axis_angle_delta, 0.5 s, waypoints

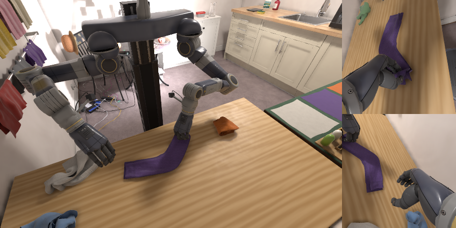R 428 -323 957, 0 0 -100, 81 58 0, 50, tips 15 14 124, 21 79 125, 4 80 125, -13 80 122, -28 82 109. L 362 33 822, -14 22 -97, -52 82 26, 3, tips 16 -41 122, 21 -58 124, 4 -60 124, -13 -57 122, -27 -59 109. Base. Camera 840 -225 1449, -68 29 -67, 41 91 -3

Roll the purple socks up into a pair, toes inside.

right position: 0.0 0.0 0.0; gripper: 5.1; thumb: 0.0 0.0 0.0; index: 0.0 0.0 0.0; middle: 0.0 0.0 0.0; ring: 0.0 0.0 0.0; little: 0.0 0.0 0.0
left position: 0.7 -1.2 1.1; rotation: 0.84 0.54 0.01 16.8; gripper: 0.0; thumb: 0.0 -0.2 -0.1; index: 0.0 0.2 -0.1; middle: 0.0 0.0 0.0; ring: 0.0 0.1 0.0; little: 0.0 0.1 0.0
base: 0.0 0.0 0.0
